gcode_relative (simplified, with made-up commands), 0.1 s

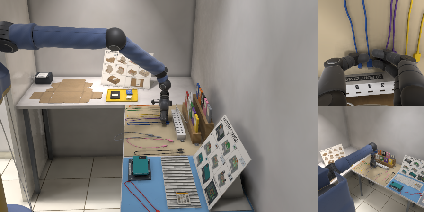R 306 -1086 4, 3 -1 -100, 100 -7 3, 6, tips 0 -16 159, 15 11 160, -15 14 160. Base. Camera -1654 -1014 1012, 91 -2 -42, -1 -100 3

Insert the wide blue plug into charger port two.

G91 G1 X0.0 Y0.0 Z0.0 A0.0 B0.0 C0.0 S5.4
M100 (index) 0.0 -1.3 0.0
